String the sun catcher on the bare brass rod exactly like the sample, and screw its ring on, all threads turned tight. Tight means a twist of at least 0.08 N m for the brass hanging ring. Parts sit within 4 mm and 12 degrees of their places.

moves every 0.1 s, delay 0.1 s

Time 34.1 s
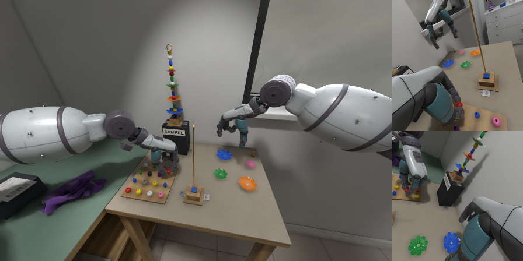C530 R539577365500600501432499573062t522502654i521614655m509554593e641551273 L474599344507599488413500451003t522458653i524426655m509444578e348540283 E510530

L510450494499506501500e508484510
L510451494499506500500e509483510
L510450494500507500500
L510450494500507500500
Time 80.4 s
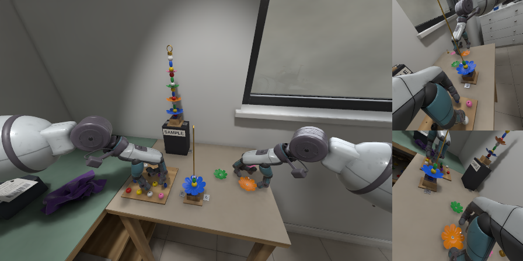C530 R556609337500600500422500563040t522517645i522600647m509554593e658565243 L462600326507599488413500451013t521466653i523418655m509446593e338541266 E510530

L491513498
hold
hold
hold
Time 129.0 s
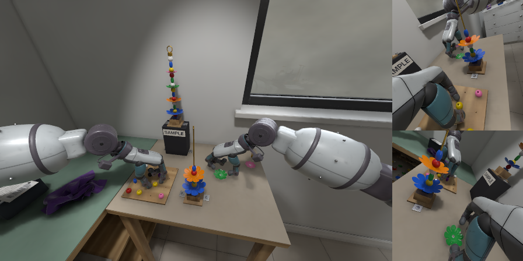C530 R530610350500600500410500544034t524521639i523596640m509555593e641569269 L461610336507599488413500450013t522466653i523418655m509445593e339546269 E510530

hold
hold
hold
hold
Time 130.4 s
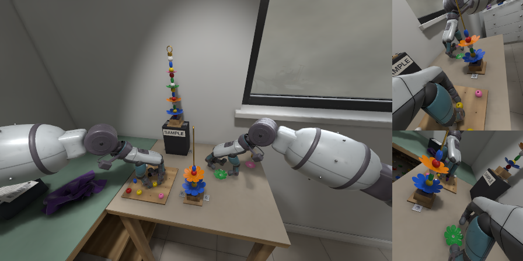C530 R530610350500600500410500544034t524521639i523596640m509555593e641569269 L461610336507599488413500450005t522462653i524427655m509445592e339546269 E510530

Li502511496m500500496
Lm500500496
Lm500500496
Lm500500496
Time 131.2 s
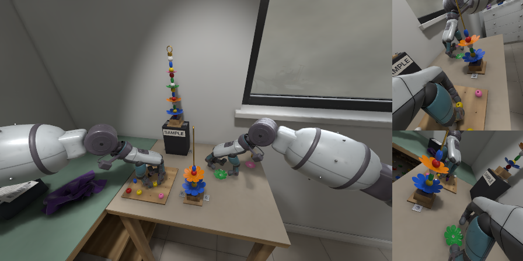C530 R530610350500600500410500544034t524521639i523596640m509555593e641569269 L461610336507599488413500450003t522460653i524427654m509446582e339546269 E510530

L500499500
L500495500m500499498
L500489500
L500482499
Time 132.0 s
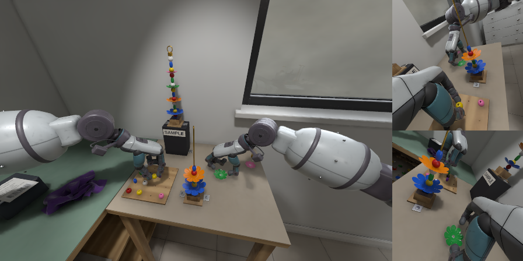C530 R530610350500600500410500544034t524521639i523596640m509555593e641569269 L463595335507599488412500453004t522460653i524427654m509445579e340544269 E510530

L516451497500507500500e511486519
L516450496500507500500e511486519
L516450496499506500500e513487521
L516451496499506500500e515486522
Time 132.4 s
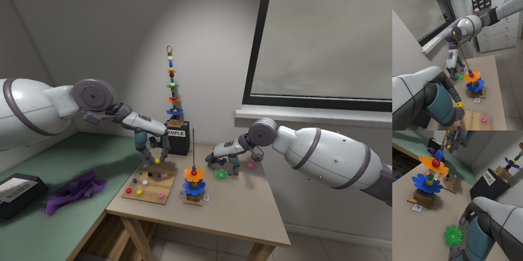C530 R530610350500600500410500544034t524521639i523596640m509555593e641569269 L470573334506599488408500462004t522460653i524427654m509445579e344538277 E510530

L516451497500506500500e516484522
L516451496500506500500e517484522
Re500500500 L516451496499506500500e518482522
L516450496499506500500e520480522
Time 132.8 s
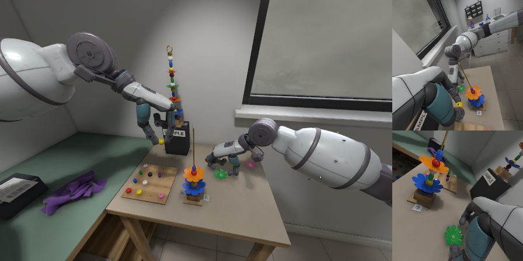C530 R530610350500600500410500544034t524521639i523596640m509555593e641569269 L477551332504599487405500470004t522460653i524427654m509445579e350532286 E510530

L519453496500506500500e522481523
L527460494500505500500t502488497e526480525
L535470492500504500500e528479525
L540483490
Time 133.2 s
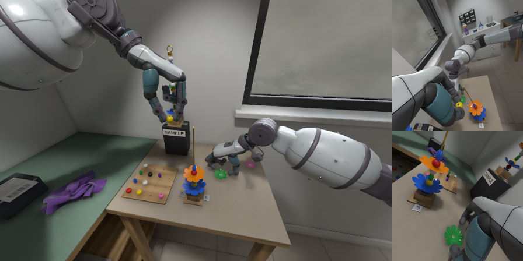C530 R530610350500600500410500544034t524521639i523596640m509555593e641569269 L489531329503599486402500479004t522460653i524427654m509445579e363521298 E510530

L538496491
L525506494
L511510497
L502507499
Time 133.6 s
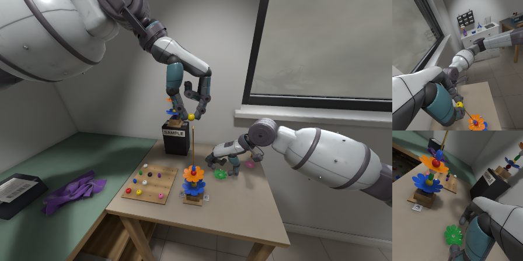C530 R530611350500600500410500544034t524521639i523596640m509555593e641569269 L500531326502599486402500479003t523460653i524427654m509445579e370518305 E510530

hold
L500500500
hold
hold
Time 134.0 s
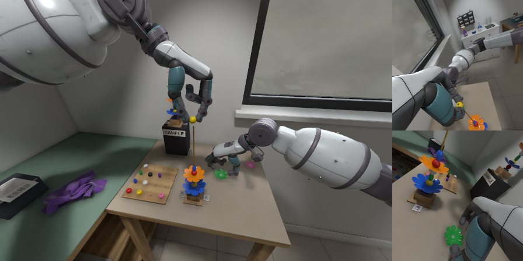C530 R530610350500600500410500544034t524521639i523596640m509555593e641569269 L501533326503599486402500479004t523460653i524427654m509445579e370519305 E510530

hold
L500501500
L501502500
L502504500
L501506500
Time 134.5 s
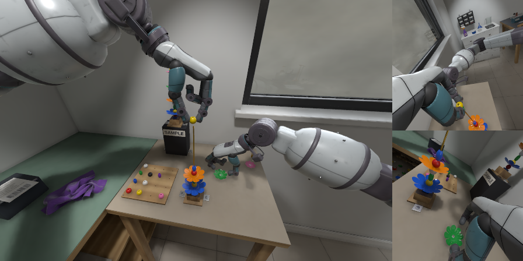C530 R530610350500600500410500544034t524521639i523596640m509555593e641569269 L501533326503599486402500479004t523460653i524427654m509445579e370519305 E510530

L500506500
L500506500
L500505500
L500504500
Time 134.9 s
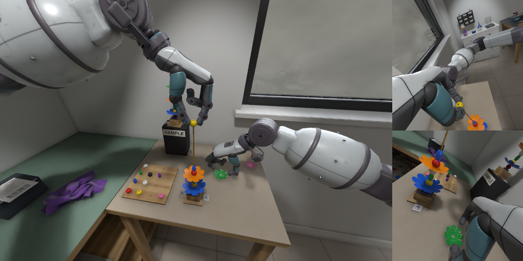C530 R530610350500600500410500544034t524521639i523596640m509555593e641569269 L501535326503599486402500479004t523460653i524427654m509445579e370521305 E510530

hold
hold
L500501500
L500508500498500500500e498502499
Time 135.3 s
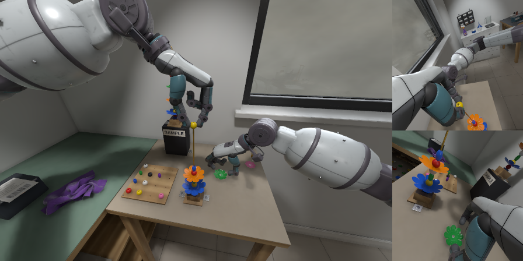C530 R530610350500600500410500544034t524521639i523596640m509555593e641569269 L501537326503599486402500479003t523460653i524427654m509445579e370521305 E510530

L500516501497500499500e497505498
L500524502496500499500
L500529502496500499500
L500530501495500499500
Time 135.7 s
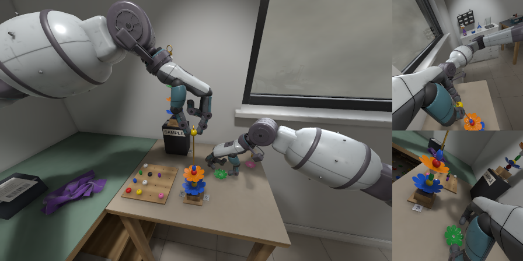C530 R530610350500600500410500544034t524521639i523596640m509555593e641569269 L501544326504598482402500479003t523460653i524427654m509445579e369523304 E510530

L500531500495500499500
L500530500497500499500e494514497
L500530501e495512497
L500530501e495512497
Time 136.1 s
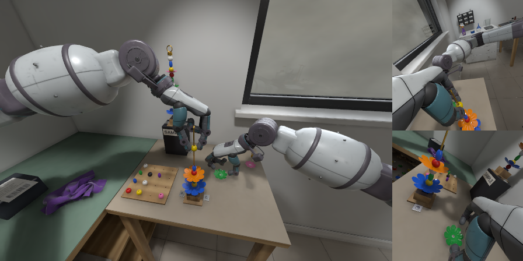C530 R530610350500600500410500544034t524521639i523596640m509555593e641569269 L501557326505597476402500479004t523460653i524427654m509445579e367531304 E510530

L500530500e497511498
L500525500e497510498
L500518500500500500500t501491498i501508498e499506499
L500509500t500497499i500503499
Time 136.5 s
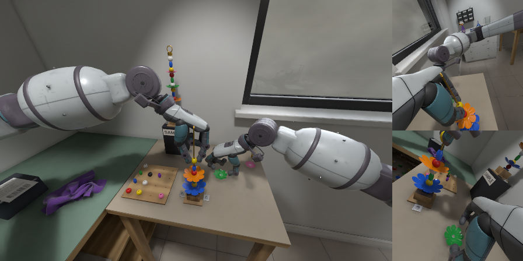C530 R530610350500600500410500544034t524521639i523596640m509555593e641569269 L501569326505597476402500479004t523460653i524427654m509445579e366536303 E510530

Lt500501500i500499500
L500500500
Lt500501500
Lt500501500i500499500
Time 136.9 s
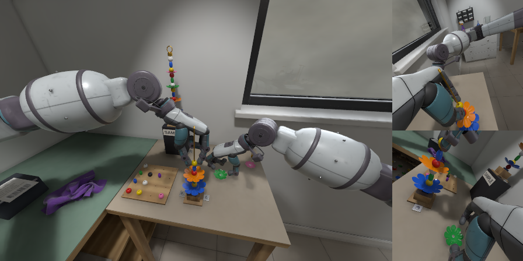C530 R530610350500600500410500544034t524521639i523596640m509555593e641569269 L501571326505597476402500479006t523462653i524425655m509445579e365536303 E510530

Lt500503500i499497500
Lt500505500i499494500m500501503
Lt499504500m500500505
Lt499501500i499496500m500503507
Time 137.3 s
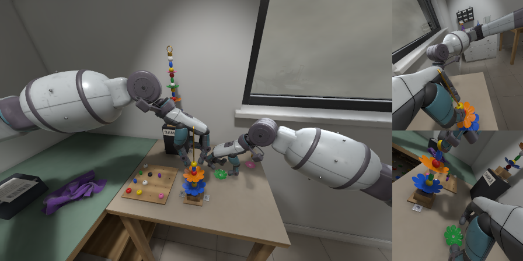C530 R530610350500600500410500544034t524521639i523596640m509555593e641569269 L501571326505597476402500479013t522466653i523420655m509445581e365536303 E510530

Lm500501508
Lm500499506
Lm500499505
hold
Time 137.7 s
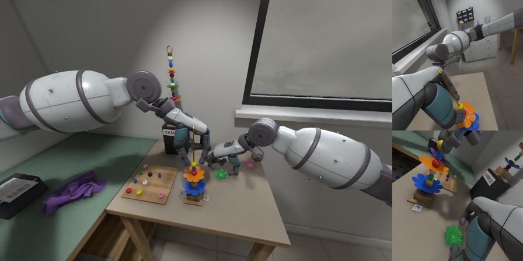C530 R530610350500600500410500544034t524521639i523596640m509555593e641569269 L501571326505597476402500479013t522466653i523418655m509446589e365536303 E510530

Lm500500503
L499499501
L498494509
L496490518
L490492527
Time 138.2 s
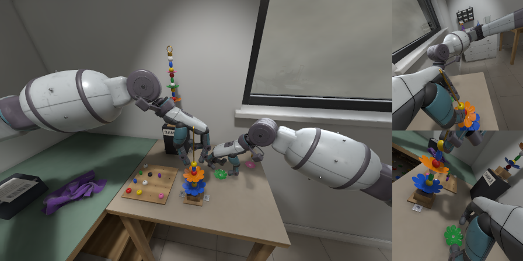C530 R530610350500600500410500544034t524521639i523596640m509555593e641569269 L501570328505597476402500479013t522466653i523418655m509446592e365536303 E510530

L483500531500498500500
L472513521501495501500e484504485
L463525506502493501500e471505471
L458530498503492501500
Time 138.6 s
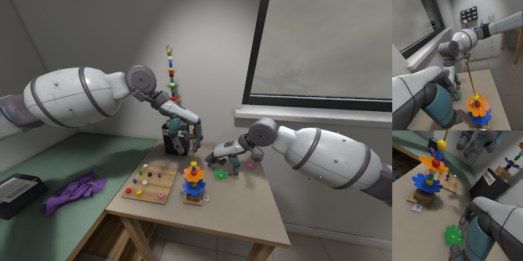C530 R530611350500600500410500544034t524521639i523596640m509555593e641569268 L491572339506597477403500474013t522466653i523418655m509446592e359538297 E510530

L458530497503492501500
L459530498503492501500
L459531499503492501500
L459531499503491501500
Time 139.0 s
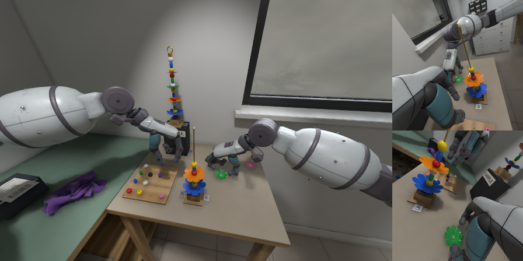C530 R530611350500600500410500544034t524521639i523596640m509555593e641569269 L473585338507598482407500463013t522466653i523418655m509446592e346543281 E510530

L459530498502491501500
L461529498502493502500
L465529499502494502500
L475525499502496501500
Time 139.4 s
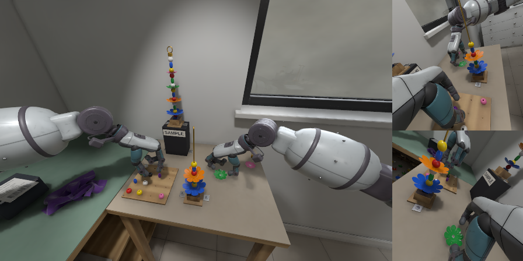C530 R530611350500600500410500544034t524521639i523596640m509555593e641569269 L456598338507599487412500452013t521466653i523418655m509446592e337545265 E510530

L484520499
L492512500
hold
hold
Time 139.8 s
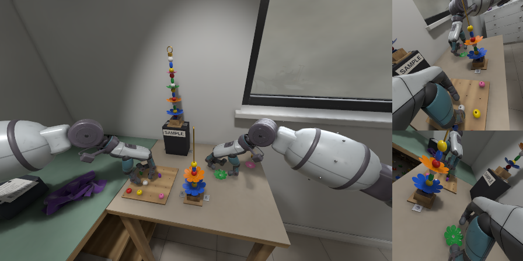C530 R530611350500600500410500544034t524521639i523596640m509555593e641569269 L450605338507599488414500450013t522466653i523418655m509446592e336545261 E510530

hold
R500501500
R499503500
R499505500500499500500
R499506500
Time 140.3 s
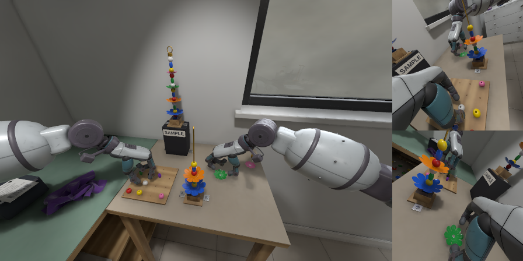C530 R530611350500600500410500544034t524521639i523596640m509555593e641569269 L450605338507599488413500450013t522466653i523418655m509446592e335545261 E510530

R500506500
R500506500
R500506500
R500506500
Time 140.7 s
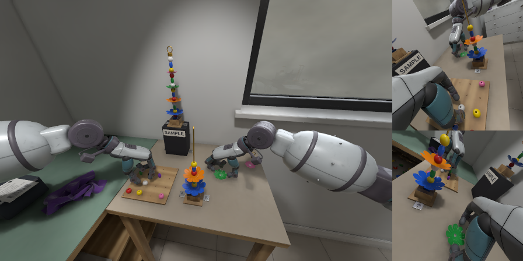C530 R530614350500600500410500544034t524521639i523596640m509555593e641570269 L450605338507599488413500450013t522466653i523418655m509446592e336545261 E510530

R500506500
R500506500
R500500500t499500500
Ri500500501
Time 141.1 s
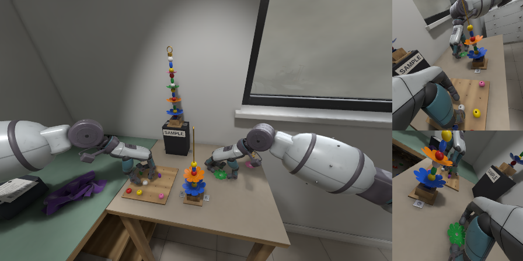C530 R530616350500600500410500544034t524521638i523596640m509555593e641572269 L450605338507599488413500450013t522466653i523418655m509446592e335545261 E510530

hold
hold
hold
hold
Rt500500499i500500499
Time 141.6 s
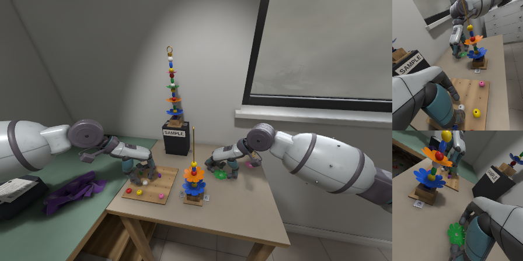C530 R530616350500600500410500544034t523521639i523596641m509555593e641571268 L450605338507599488413500450013t522466653i523418655m509446592e336545261 E510530

R500501500t501504495i501496495
R500502500t501505495i501495495
R500502500i501496496
Rt500503499i500497499
R500501500i500498500
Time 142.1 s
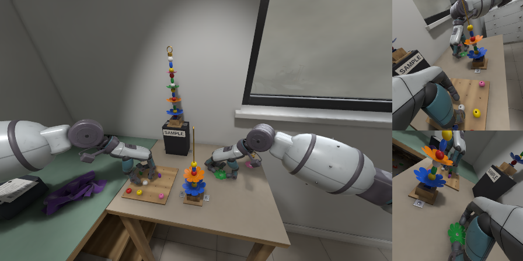C530 R530616350500600500410500544027t524525634i525591635m509555593e641572268 L450605338507599488413500450013t522466653i523418655m509446592e336545261 E510530

hold
Rt500500501i500497499
Rt501504498i501494498m500500497
Rt501506498i501492498m500499496
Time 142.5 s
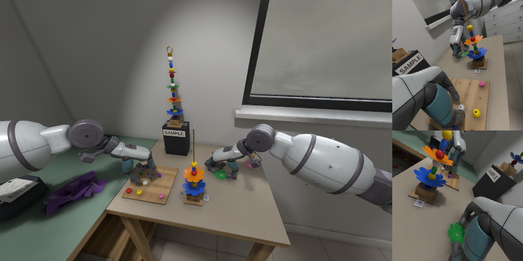C530 R530616350500600500410500544027t524525634i525590635m509555592e641572268 L450605338507599488413500450013t522466653i523418655m509446592e336545261 E510530

Rm500500496
R500499500m500500496
R500496500m500500496
R500491500m500500496
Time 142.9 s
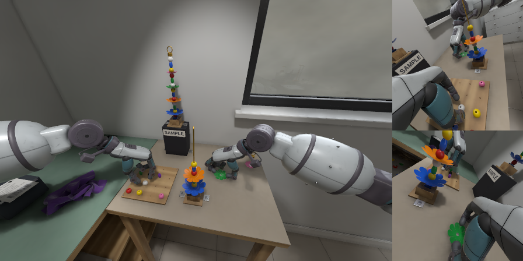C530 R530616350500600500410500544026t524525634i525590635m509554588e641572268 L450605338507599488413500450013t522466653i523418655m509446592e336545261 E510530

R500482500i501494498m500500496
R498473499500499500500t500505498m500500496
R495461496500495500500i501495498m500500496
R492452494500490500500t500504499m500501497e496478512
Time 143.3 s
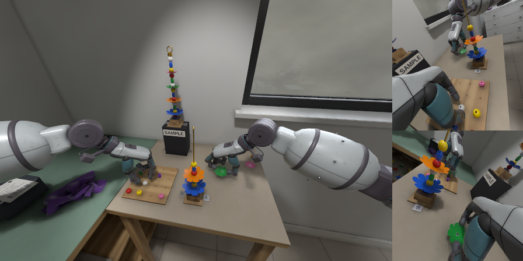C530 R530609350500600500410500543026t524526634i525590635m509554582e641569269 L450605338507599488413500450013t522466653i523418655m509446592e335545261 E510530

R491448493499489500500e494475515
R491446493499489500500e492476516
R491447492499489500500e490477516
R491447492500488500500e489476516
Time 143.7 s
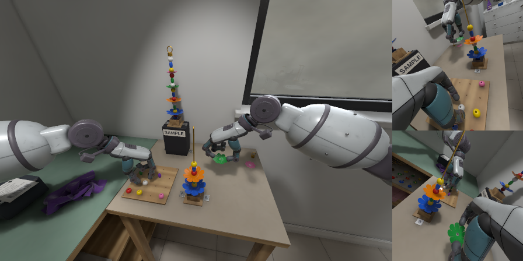C530 R526587347500600500404500529027t524526634i525590635m509555579e638559275 L450605338507599488413500450013t522466653i523418655m509446592e336545261 E510530

R491447492500488500500
R491447492499489499500
R490447493499489499500m500500501
R490448493499489500500e483473517
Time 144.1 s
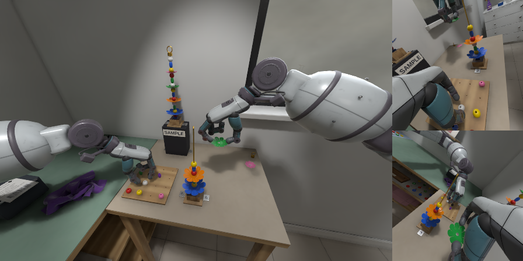C530 R522561343501600500401501510027t524526634i525590635m509555579e631547284 L450605338507599488413500450013t522466653i523418655m509446592e335545261 E510530

R489448492499489500500e484472515
R487450489500489500500e482473515
R477462481500492500500
R468475473499495500500
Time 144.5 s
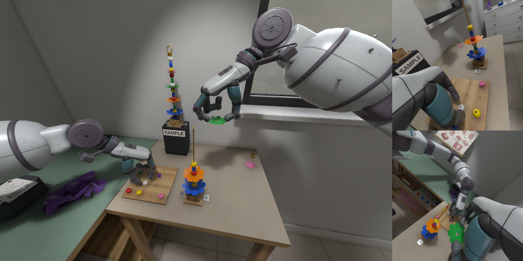C530 R518542340500600500400500496027t524526634i525590635m509555580e626538289 L450605338507599488413500450013t522466653i523418655m509446592e335545261 E510530

R464488469
R466497472
R477506481e492497505
R488510490
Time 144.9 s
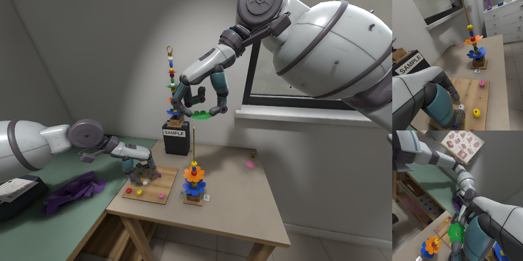C530 R504535328501600500400501491027t524526634i525590635m509555580e619533294 L450605338507599488413500450013t522466653i523418655m509446592e336545261 E510530

R496508496
hold
hold
hold
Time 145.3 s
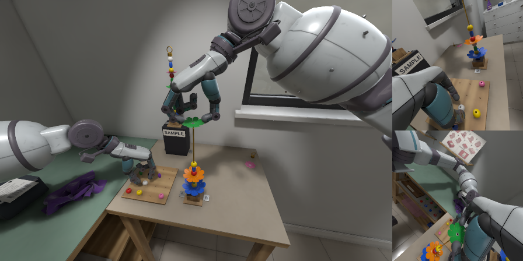C530 R500538325500600500400500491027t524526634i525590635m509555580e618534294 L450606338507599488413500450013t522466653i523418655m509446592e335545261 E510530

hold
R501501501
R501503501
R501505500
R500506500
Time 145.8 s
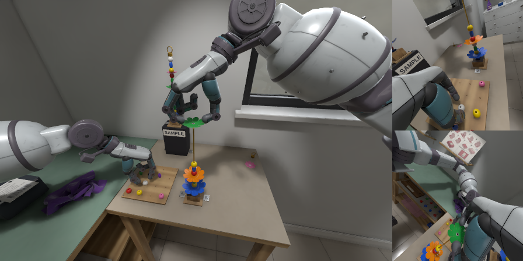C530 R500539325500600500400500491027t524526634i525590635m509555580e619535294 L450605338507599488413500450013t522466653i523418655m509446592e336545261 E510530

R500506500
R500504500
hold
hold
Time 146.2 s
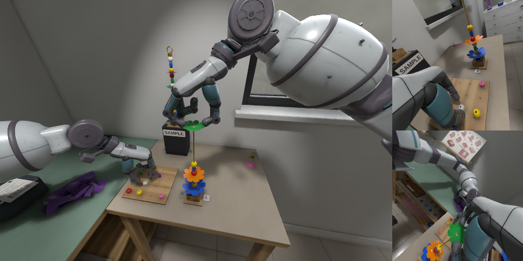C530 R500541325500600500400500491027t524526634i525590635m509555580e619536294 L450606338507599488413500450013t522466653i523418655m509446592e336545261 E510530

hold
R500507500498500499500
R500515501495500499500
R500524502491500499500
R500531503488500499500e497519502
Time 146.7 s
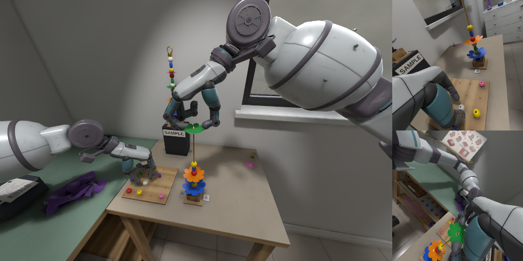C530 R500544325501600496400501491027t524526634i525590635m509555580e619538294 L450605338507599488413500450013t522466653i523418655m509446592e336545261 E510530

R500536503487500499500e498521501
R500538502488500499500e497524501
R500537502492500499500e498523500
R500535501e502519497
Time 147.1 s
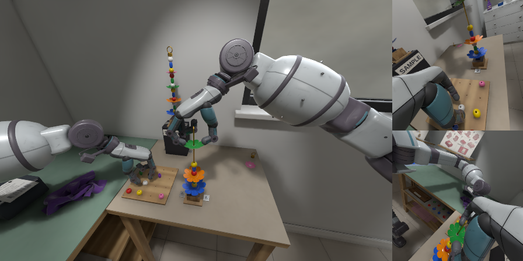C530 R500558325502598478400500491027t524526634i525590635m509555580e617547295 L450606338507599488413500450013t522466653i523418655m509446592e336545261 E510530

R500526500
R500518499i501495499
R500509500t500502501i500498501m500499503
R500503500t499498504i499503505m500499508
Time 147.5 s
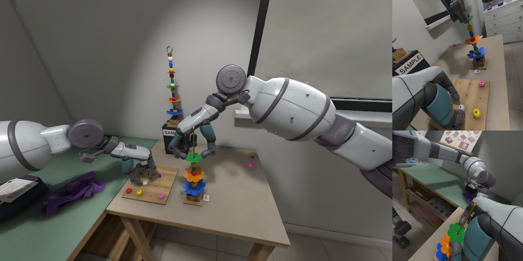C530 R500570325503597476400501491027t524526634i525590635m509555580e618554294 L450605338507599488413500450013t522466653i523418655m509446592e335545261 E510530

Rt501494506i498506506m500499511
Rt499494504i498507505m500500509
Rt497496503
hold
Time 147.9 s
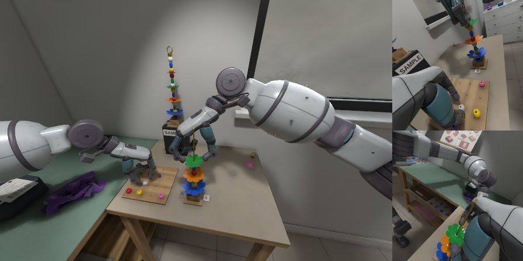C530 R500571325503597476400501491033t524521639i523595642m509554591e618554294 L450606338507599488413500450013t522466653i523418655m509446592e336545261 E510530

hold
Rt500500501
Rt502500500
hold
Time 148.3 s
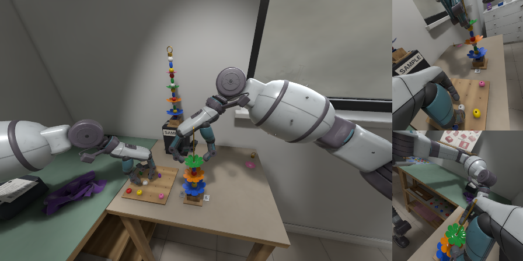C530 R500571325503597476400501491036t522519641i523597643m509554593e618554294 L450606338507599488413500450013t522466653i523418655m509446592e336545261 E510530

R500498500
R500490501
R499482503
R498482516
R499489530500501500500t500502497i500498497e488490509
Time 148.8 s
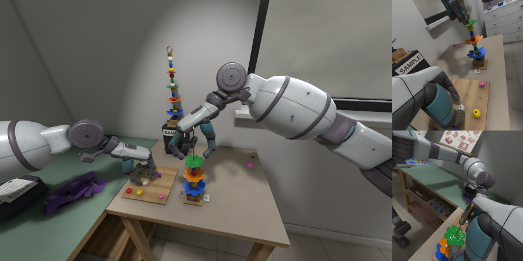C530 R500566327503597476400501491036t523519641i523597643m509554593e616552296 L450606338507599488413500450013t521466653i523418655m509446592e335545261 E510530

R509501537501504500500t501505492i502495492e496495503
R521512535503507499500t500504499i501496499m500500499e509501494
R533521526504510499500t500500499i500500499m500500501e522507485
R540525518504511499500t500501499i500500499m500500501e531510477
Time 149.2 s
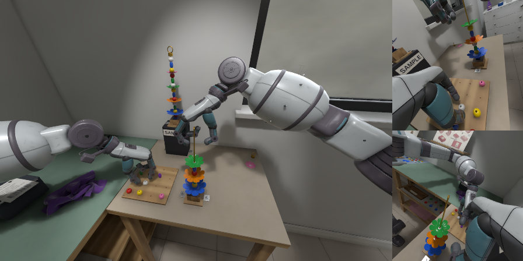C530 R504567340502597477400501497030t524524636i524593637m509554593e616550296 L450606338507599488413500450013t521466653i523418655m509446592e336545261 E510530

R542527515505512499500t501506498i501493496m500500498
R541527514505512499500t500500498i500500498m500500499
R541528514505512499500t501500500i500499500
R541527515505512499500t500498498i500503499m500500501e529507472
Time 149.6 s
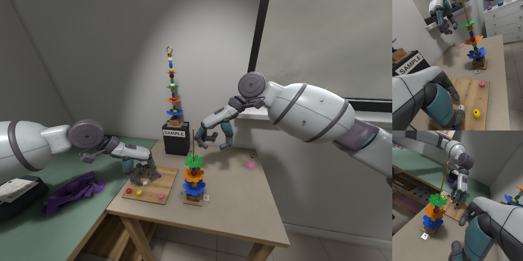C530 R521578347500599483401502514025t524527635i525589636m509554592e628556286 L450606338507599488413500450013t522466653i523418655m509446592e335545261 E510530

R541527515505512498500i500501499
R541526515505512498500
R541527514504512499500
R541527514504512499500
